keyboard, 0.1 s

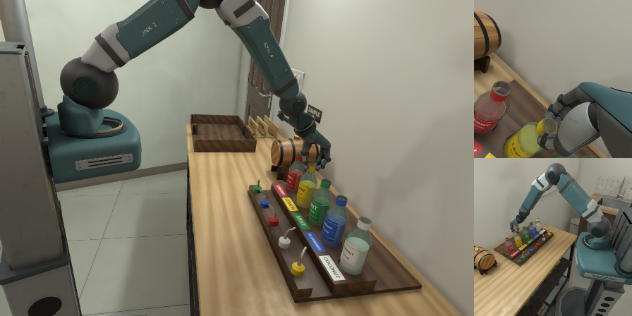R 275 356 812, -1 100 4, 98 0 22, 20, tips 15 28 124, 24 64 125, 6 63 125. Base. Camera 540, 3 39 92, 100 -8 0

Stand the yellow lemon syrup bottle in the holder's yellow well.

> f3 x15 thumb 0 -6 2 index 0 4 1 middle 1 3 1
